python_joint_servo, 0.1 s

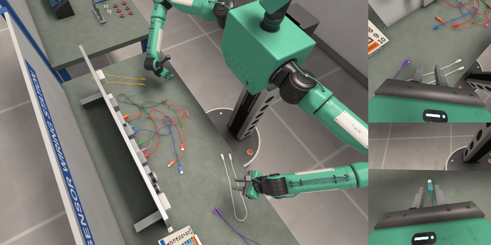R joints 64 66 -104 109 85 -87 -147, 320 -401 58, -56 -12 -82, -21 98 0, 28. L joints 91 102 -119 125 96 -37 -40, 396 416 184, 36 -45 -81, -78 -63 0, 28. Torso joints 715. Base. Camera 754 497 1216, -26 -40 -88, -87 49 3
right.servo_j([1.110, 1.157, -1.820, 1.907, 1.490, -1.517, -2.567])
right.gripper.move(0.028)
left.servo_j([1.590, 1.772, -2.084, 2.178, 1.680, -0.637, -0.693])
left.gripper.move(0.028)
torso.move(0.715)
base.move(0.000, 0.000, 0.000)

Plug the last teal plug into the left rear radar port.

right.servo_j([1.097, 1.150, -1.823, 1.894, 1.483, -1.503, -2.570])
